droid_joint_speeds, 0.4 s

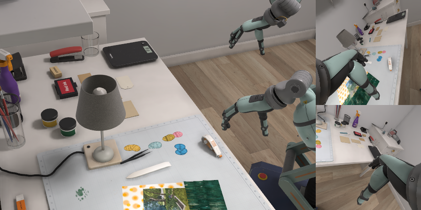R joints 97 14 -85 118 -118 101 -81, 452 43 220, 0 0 -100, 100 0 0, 96, tips 15 -12 123, 21 106 124, 4 106 125, -13 107 122. L joints -15 59 53 128 74 -99 12, 360 485 222, 0 0 -100, -100 0 0, 96, tips 15 12 123, 20 -106 124, 4 -94 125, -13 -99 122. Torso joints 313. Camera 296 1382 984, 27 -73 -63, -92 -38 4

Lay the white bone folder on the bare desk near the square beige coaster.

[0.00, 0.00, 0.00, 0.00, 0.00, 0.00, 0.00, 0.00, 0.000, 0.000, 0.000, 0.000, 0.000, 0.000, 0.000, 0.000, 0.000, 0.000, 0.000, 0.000, 0.00, 0.00, 0.00, 0.00, 0.00, 0.00, 0.00, 0.25, 0.000, 0.000, 0.000, -0.007, 0.000, -0.001, 0.005, 0.078, -0.098, 0.008, 0.103, -0.123, 0.000]
